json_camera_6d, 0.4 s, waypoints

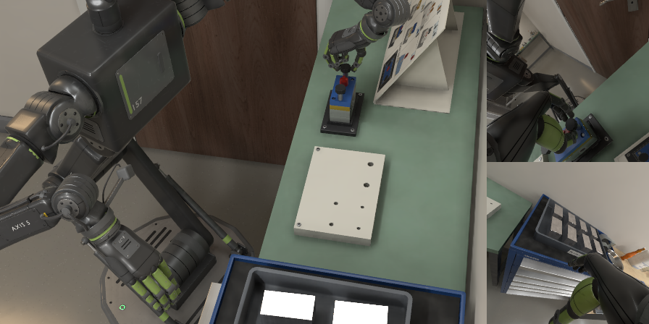R -171 218 1306, 10 66 75, 82 37 -43, 96, tips 15 -12 123, 21 106 124, 4 106 125, -13 107 122, -28 104 102. L 254 -238 1752, 9 66 74, 92 23 -32, 23, tips 15 -28 124, 25 -65 125, 6 -66 125, -10 -43 56, -22 -42 51. Base. Camera 1302, -10 -66 -74
{"right": {"position": [-0.171, 0.218, 1.306], "rotation": [0.565, -0.653, 0.505, 0.820, 0.373, -0.435], "gripper": 0.096, "thumb": [0.015, -0.012, 0.123], "index": [0.021, 0.106, 0.124], "middle": [0.004, 0.106, 0.125], "ring": [-0.013, 0.107, 0.122], "little": [-0.028, 0.104, 0.102]}, "left": {"position": [0.254, -0.238, 1.752], "rotation": [0.381, -0.713, 0.589, 0.920, 0.229, -0.318], "gripper": 0.023, "thumb": [0.015, -0.028, 0.124], "index": [0.025, -0.065, 0.125], "middle": [0.006, -0.066, 0.125], "ring": [-0.010, -0.043, 0.056], "little": [-0.022, -0.042, 0.051]}, "base": [0.000, 0.000, 0.000]}

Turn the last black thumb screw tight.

{"right": {"position": [-0.171, 0.217, 1.306], "rotation": [0.565, -0.652, 0.505, 0.819, 0.373, -0.435], "gripper": 0.096, "thumb": [0.015, -0.012, 0.123], "index": [0.021, 0.106, 0.124], "middle": [0.004, 0.106, 0.125], "ring": [-0.013, 0.107, 0.122], "little": [-0.028, 0.104, 0.102]}, "left": {"position": [0.254, -0.241, 1.750], "rotation": [-0.431, -0.640, 0.636, 0.896, -0.384, 0.222], "gripper": 0.031, "thumb": [0.015, -0.024, 0.124], "index": [0.024, -0.069, 0.125], "middle": [0.006, -0.070, 0.125], "ring": [-0.010, -0.041, 0.063], "little": [-0.022, -0.040, 0.057]}, "base": [0.000, 0.000, 0.000]}
